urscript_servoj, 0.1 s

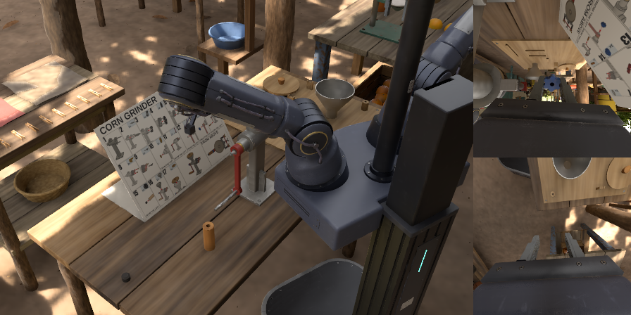R joints 78 40 94 85 120 -100 -100, 409 -442 1151, 0 0 -100, 94 33 0, 52. L joints 76 36 57 119 8 37 70, 399 216 1014, 27 -75 -60, 95 29 7, 30. Torso joints 598. Base. Camera -682 829 1856, 66 -39 -64, -52 -86 -1
servoj([1.3645, 0.6963, 1.6468, 1.4854, 2.0931, -1.7514, -1.7537]) # right
rq_move(135) # right
servoj([1.3325, 0.6341, 0.9923, 2.0752, 0.1411, 0.6535, 1.2136]) # left
rq_move(185) # left
set_torso([0.598])
set_base([0.000, 0.000, 0.0000])

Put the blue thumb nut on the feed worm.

servoj([1.3636, 0.6961, 1.6465, 1.4859, 2.0921, -1.7506, -1.7530]) # right
servoj([1.5730, 0.6242, 1.0361, 2.0664, 0.2715, 0.8671, 1.2108]) # left
rq_move(255) # left
